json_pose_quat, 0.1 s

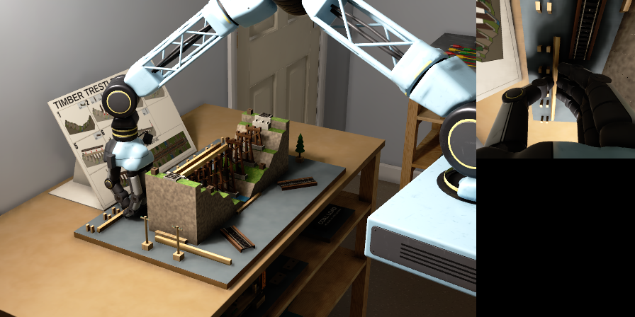R 835 172 39, 0 0 -100, -99 -14 0, 3, tips 0 -15 176, 30 12 178, 0 12 178, -30 12 178. Base. Camera -278 1166 834, 56 -72 -42, -79 -61 -1
{"arm": {"position": [0.835, 0.172, 0.039], "rotation": [0.001, -0.756, 0.655, 0.000], "gripper": 0.003, "thumb": [0.000, -0.015, 0.176], "index": [0.030, 0.012, 0.178], "middle": [0.000, 0.012, 0.178], "ring": [-0.030, 0.012, 0.178]}, "base": [0.000, 0.000, 0.000]}

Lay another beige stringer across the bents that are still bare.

{"arm": {"position": [0.834, 0.172, 0.055], "rotation": [-0.001, -0.741, 0.671, 0.002], "gripper": 0.000, "thumb": [0.000, -0.007, 0.173], "index": [0.030, 0.008, 0.177], "middle": [0.000, 0.008, 0.177], "ring": [-0.030, 0.006, 0.177]}}
